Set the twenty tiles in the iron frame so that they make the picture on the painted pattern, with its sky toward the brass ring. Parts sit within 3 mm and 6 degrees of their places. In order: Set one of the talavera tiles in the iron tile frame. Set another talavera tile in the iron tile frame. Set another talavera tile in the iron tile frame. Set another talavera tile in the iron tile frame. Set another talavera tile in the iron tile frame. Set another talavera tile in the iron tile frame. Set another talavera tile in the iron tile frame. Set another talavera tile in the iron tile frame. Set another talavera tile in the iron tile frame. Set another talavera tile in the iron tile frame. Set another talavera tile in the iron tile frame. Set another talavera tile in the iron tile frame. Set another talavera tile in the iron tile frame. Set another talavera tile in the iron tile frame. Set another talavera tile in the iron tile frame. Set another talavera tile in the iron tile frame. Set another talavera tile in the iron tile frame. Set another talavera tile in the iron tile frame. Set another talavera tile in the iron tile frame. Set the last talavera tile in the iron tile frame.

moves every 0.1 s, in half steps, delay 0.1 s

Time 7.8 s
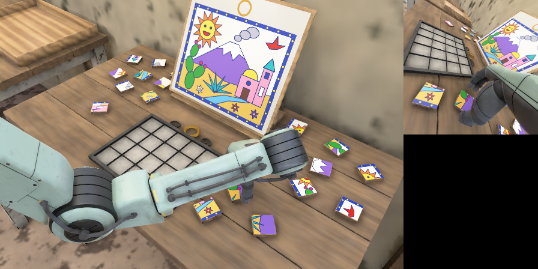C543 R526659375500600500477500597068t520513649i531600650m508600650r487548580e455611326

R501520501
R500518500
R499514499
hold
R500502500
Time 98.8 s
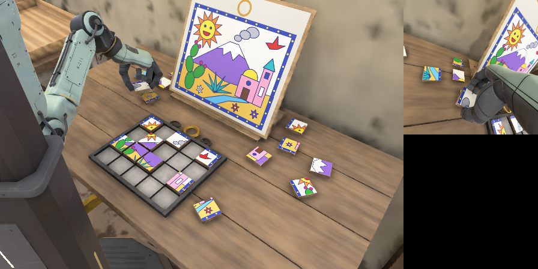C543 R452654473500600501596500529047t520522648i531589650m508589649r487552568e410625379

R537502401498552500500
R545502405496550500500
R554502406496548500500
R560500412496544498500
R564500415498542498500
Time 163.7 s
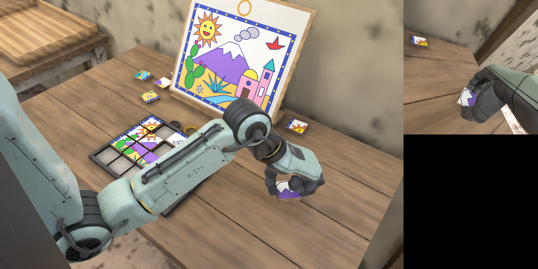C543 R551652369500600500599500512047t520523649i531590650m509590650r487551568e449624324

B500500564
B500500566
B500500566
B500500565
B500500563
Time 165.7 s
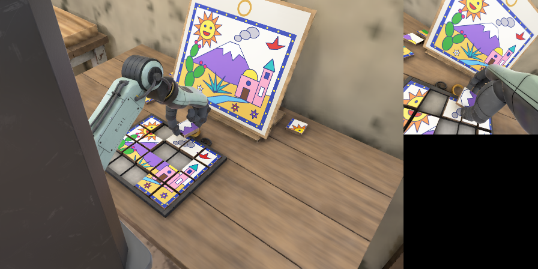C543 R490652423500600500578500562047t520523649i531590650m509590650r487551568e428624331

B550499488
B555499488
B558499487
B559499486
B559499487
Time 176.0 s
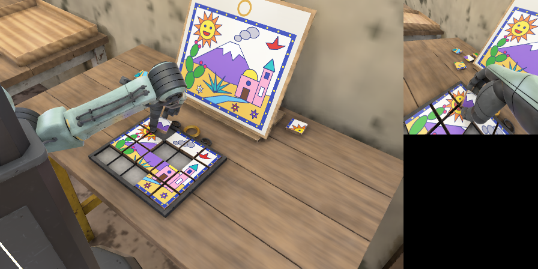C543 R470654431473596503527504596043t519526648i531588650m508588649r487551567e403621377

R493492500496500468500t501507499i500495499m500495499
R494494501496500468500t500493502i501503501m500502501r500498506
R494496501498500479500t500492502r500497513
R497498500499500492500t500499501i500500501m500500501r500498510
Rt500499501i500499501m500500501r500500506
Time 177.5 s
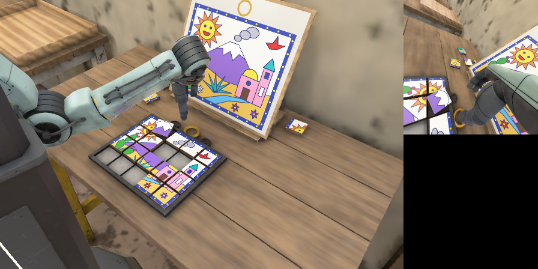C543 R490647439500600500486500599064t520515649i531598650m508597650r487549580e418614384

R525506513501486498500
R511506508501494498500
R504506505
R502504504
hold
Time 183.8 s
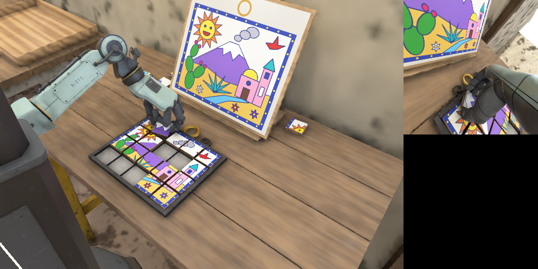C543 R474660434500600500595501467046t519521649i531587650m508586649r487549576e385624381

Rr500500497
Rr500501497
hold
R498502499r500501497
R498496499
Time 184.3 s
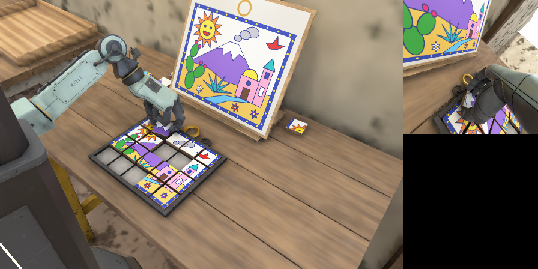C543 R474660434500600500595500467046t519521649i531587650m508585649r487550571e385624381

R500490500i499491498r500501497
R500480500
R500474500
R500470500r500501499
R500472500
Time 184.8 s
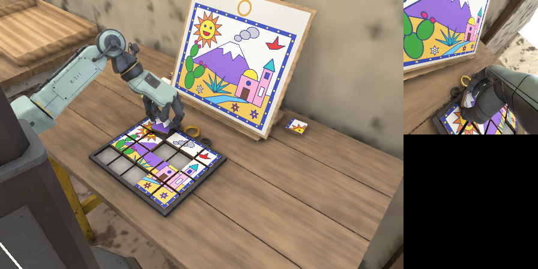C543 R474656434500600500595500467045t519522649i531588650m508585649r487551568e386624382

R500482500
hold
hold
hold
R488498506
R472498515
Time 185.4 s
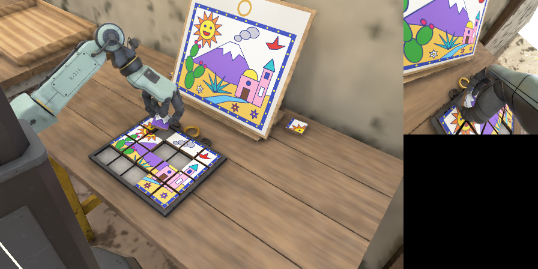C543 R474652434500600500595500467045t519522649i531588650m508585649r487552567e386624383

R455498524
R441496534
R425496542
R414500547
R411502549
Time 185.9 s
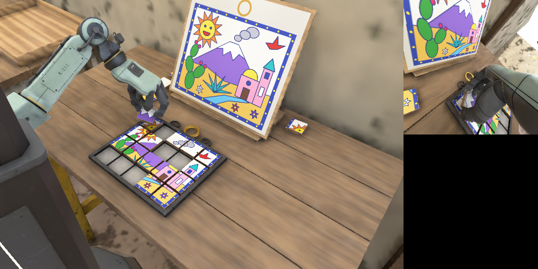C543 R460652442500600500594500467045t519522649i531588650m508585649r487552567e383624382

R414502547
R430506539
R450510525
R473514510
R492516501
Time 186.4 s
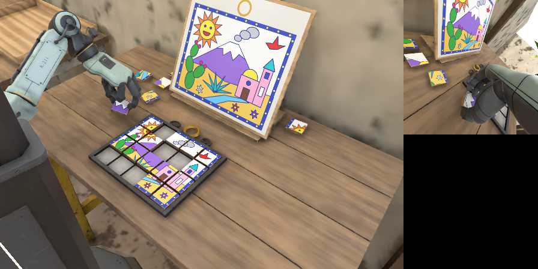C543 R440653453501600500594499467045t519522649i531588650m508585649r487552567e379624384

R501516496
R505512494
R504506495
hold
hold
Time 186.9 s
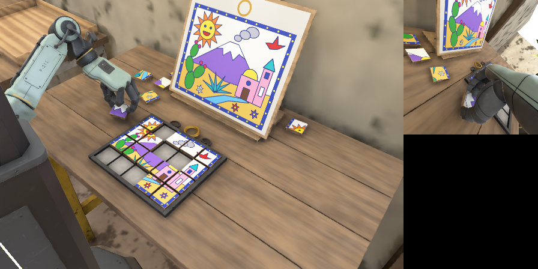C543 R439657452500600500595500467045t519522649i531588650m508585649r487552567e378624382

R500512500
R498526499
R498528499
R500522500
R499516502t502514498i499491498m500495499
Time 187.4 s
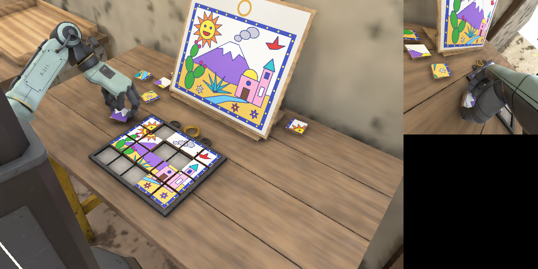C543 R439661452500600500595500467044t519522649i531587650m508585649r487552567e378625381

R500512500i500496500m500491498
R500514500m500493499
hold
hold
R502500501500500500500
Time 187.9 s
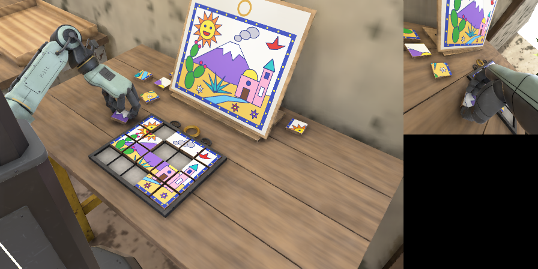C543 R439662452501600500594499467041t520524648i530582650m508586649r487552567e378624380

hold
Rm499491497
R500502500
R500500500500500500500
hold
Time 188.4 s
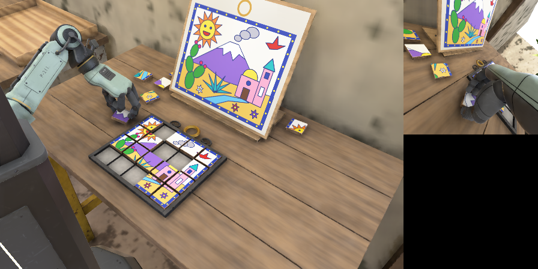C543 R440662452501600500594499467040t520525648i530582650m508586650r487552567e378625380

hold
hold
hold
Rt500506500i500498500m500496499
Rt500499500i500499500m500499500
Ri500501500m500501500
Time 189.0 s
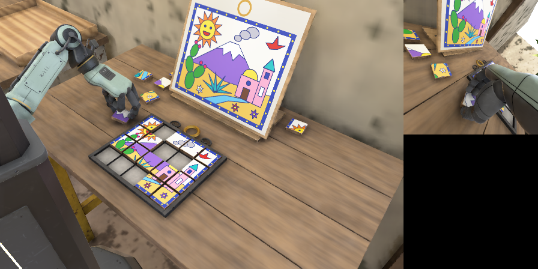C543 R440662452502600500594498467041t520524649i530582650m507586650r487552567e378625380

hold
Rt500499500i500502500m500502500
Ri500502500m500502500
Rt500495500i500507500m500505500r500500501
Rt500492500i500514500m500508500r500498505
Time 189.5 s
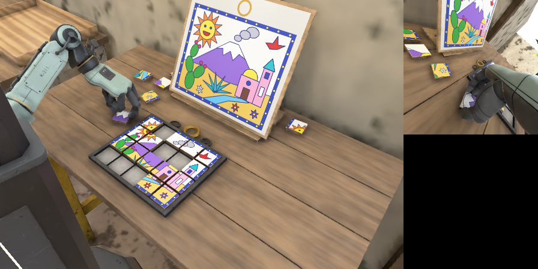C543 R440662452502600500594498467045t520522649i530585650m508588650r487552567e378625380

Rt500491500i500513500m500510500r500497508
Rr500497508
Rt500498500r500499506
Rr500500504
R498502499m501500500
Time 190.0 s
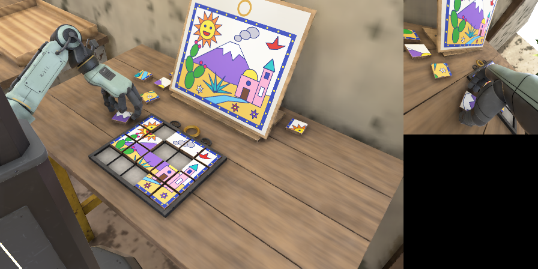C543 R440662452502600500594498467067t520513649i530599650m508599650r487548578e378625380

R498504499500500503500
R497498500r500500501
R500482500
R500476500
R500482500
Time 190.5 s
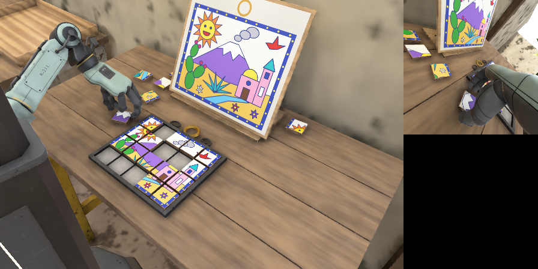C543 R439660452500600500594500467066t520513649i530599650m509599650r487548580e378625381

R500490500
R500496500
hold
hold
R500500497500492500500t500497500i500503500m500503500
R497500493500484500500t500495500i500505500m500505500
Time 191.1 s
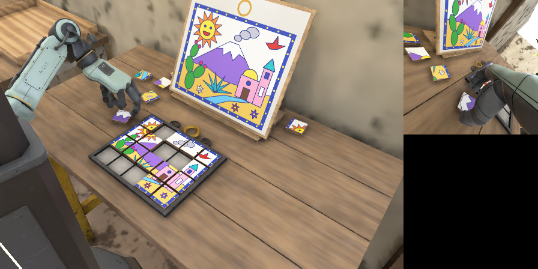C543 R439658452500600500594500467066t520513649i530599650m509599650r487548580e378624381

R497500488500474500500t500496500
R497498488500466500500
R497500488500470500500
R497500490500480500500
R498500496502490501500
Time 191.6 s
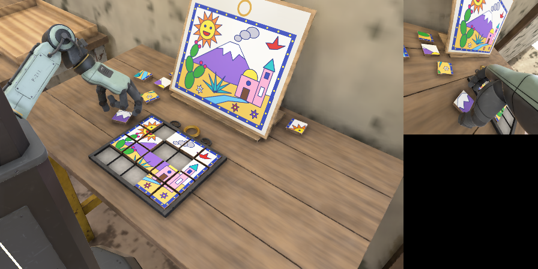C543 R439658449500600499600500491075t519509649i530603650m509604650r487548580e375625373

R500500500503496500500
hold
R501500498500500500500
hold
R500500500
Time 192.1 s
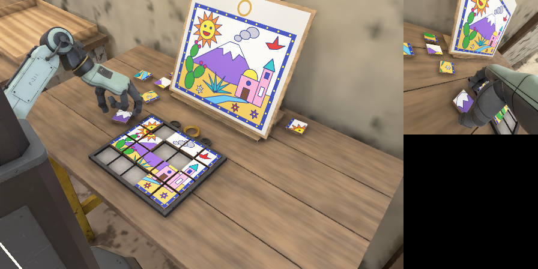C543 R438658449500600500600500496075t519509649i531604650m509604650r487548580e374625371

hold
hold
R500500500500506500500
R499500502500516500500
R500500503498526499500
R504500505498534499500
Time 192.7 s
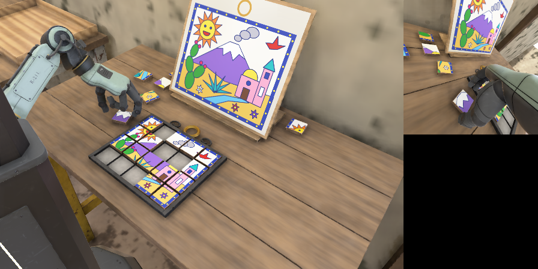C543 R438658449500600500599500487075t519509649i531604650m509604650r487548580e374625372

R502500504499530502500
R500500503499520502500
R499500502500510500500
R500500500500504500500
R500500500500502500500
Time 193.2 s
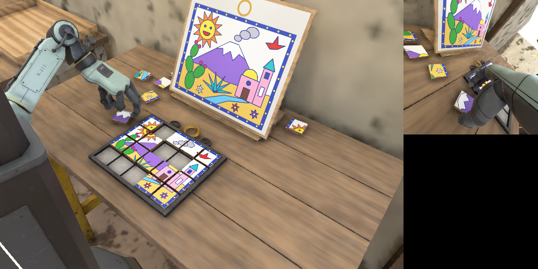C543 R439658450500600500595500468075t520509649i530604650m509604650r487548580e377625379

hold
hold
R501514498t500504500i500497500m500496500
R500528497500502500500t500508500i500493500m500493500
R500532497t500511500i500490500m500490500
R500526500t500511500i500490500m500490500
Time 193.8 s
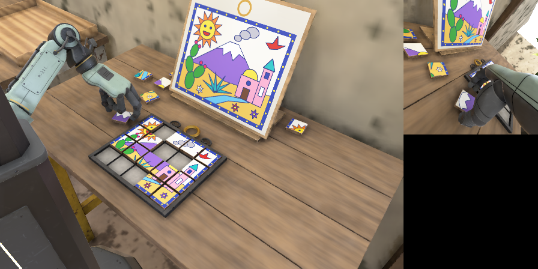C543 R439661450500600500594500466068t520513649i530600650m509600650r487548580e377625379

R500514500t500510500i500490500m500489500
Rt500509500i500495500m500494500
Rt500498500i500495500m500499500
Rt500502499i500498499m499498499r500500499
Rt500508498i500496499m499495498r500500497
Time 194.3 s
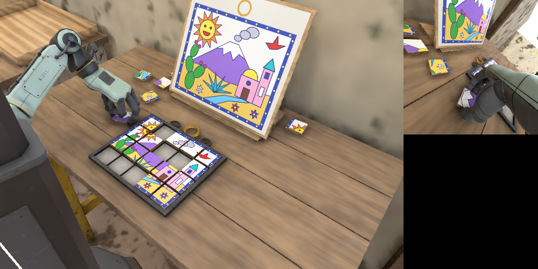C543 R439664450500600500594500466049t519521649i531589650m509589650r487548580e377625378

Rt501513498i500495499m500494498r500500496
R498502499r500500496
R501488498t501513498i499494499m500494499r500500497
R502474497r500500497
R509462491500502500500r500500497
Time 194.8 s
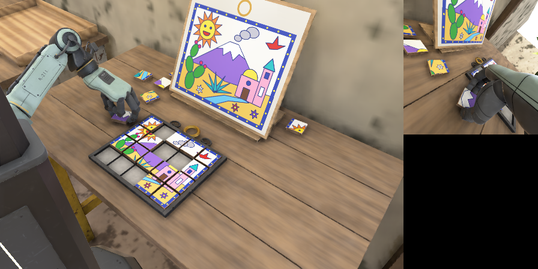C543 R439663449500600500594500466047t520522648i531588650m508589650r487548574e377625378

R517458483500506500500r500501497
R531464468500510500500m500493498r500501497
R544476456500512500500
R559488442500516500500r500501497
R568496433498520499500
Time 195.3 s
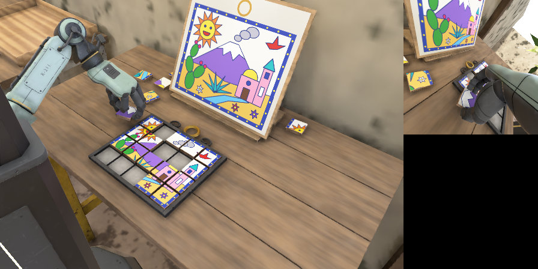C543 R447654441500600501591501459047t520522648i530588650m508588650r487549570e378625379

R571498428498522499500
R571498428498522499500r500502499
R571500428498520499500
R570502430498520499500
R559504439498516499500
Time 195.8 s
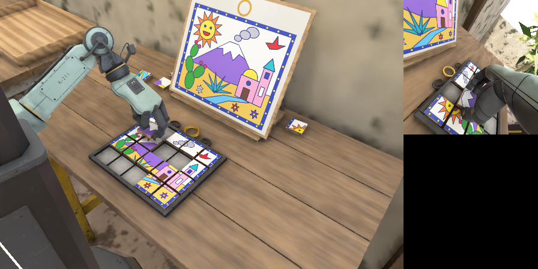C543 R467654421499600501581501442047t520522648i530588650m508588650r487552567e382625378

R544508453500512497500
R528512468498508496500
R514514481
R505512489498502499500
R500510493
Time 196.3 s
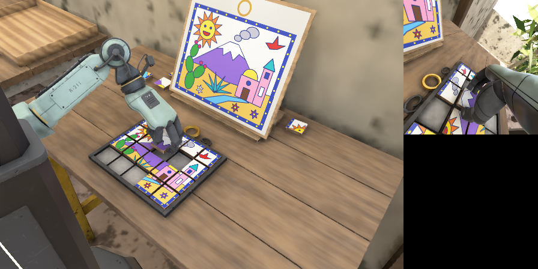C543 R476657411500600500576500435047t520522648i530588650m508588650r487552567e384624378

R501506496
hold
R500500500
hold
R500502500t500509499i500495499m500495499
R500506500t500503500i500498500m500498500
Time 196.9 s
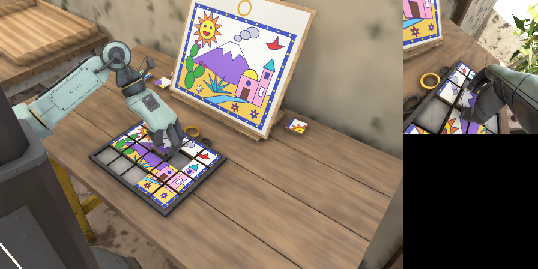C543 R476658410500600500576500435047t520522648i530588650m508588650r487552567e384624378

R500508500501498498500t500499500i500501500m500501500
R500508500
Ri500501500m500501500
R500502500t500499500i500501500m500501500
Rt500497500i500503500m500503500
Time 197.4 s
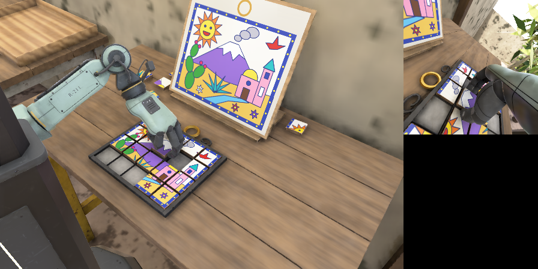C543 R476660410500600500576500435051t520520648i531590650m509590650r487552567e383625377

Rt500495500i500506500m500506500r500498503
Rt500497500r500497507
Rr500497508
Rr500499507
Rr500500505
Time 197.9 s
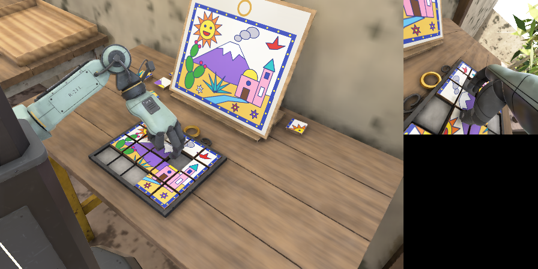C543 R476660410500600500576500435061t519516648i531596650m509596650r487549575e383625377

hold
R500498500t500501500r500500502
R500490500
R498480503500498500500
R496478512500494500500
